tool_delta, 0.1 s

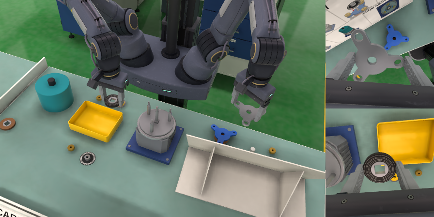R -140 746 706, 0 100 0, -93 0 36, 55. L 296 689 630, 0 100 0, -63 0 78, 86. Base. Camera 916, 3 74 67, 100 -4 0

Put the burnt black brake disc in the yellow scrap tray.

R504548528500500499490 L500500499500500500490 B500500500
